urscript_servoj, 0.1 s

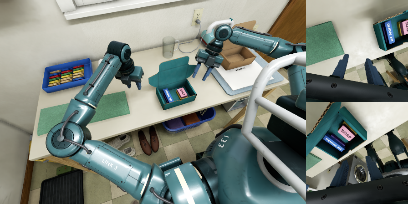R joints 102 36 -90 88 123 -87 84, 456 -94 184, -22 37 -90, -53 -82 -21, 42. L joints 109 48 -93 92 106 -93 10, 497 229 202, 7 -13 -99, -57 -82 7, 40. Torso joints 360. Base. Camera 74 274 705, 52 -16 -84, -33 -94 -2
servoj([1.7785, 0.6329, -1.5669, 1.5433, 2.1483, -1.5239, 1.4731]) # right
rq_move(157) # right
servoj([1.9045, 0.8444, -1.6224, 1.6036, 1.8447, -1.6196, 0.1822]) # left
rq_move(162) # left
set_torso([0.360])
set_base([0.000, 0.000, 0.0000])

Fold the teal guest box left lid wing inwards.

servoj([1.7304, 0.6923, -1.5315, 1.4820, 2.2609, -1.4829, 1.5395]) # right
servoj([1.8889, 0.8011, -1.6152, 1.5441, 1.8730, -1.5707, -0.0649]) # left
set_base([0.000, 0.000, -0.0001])
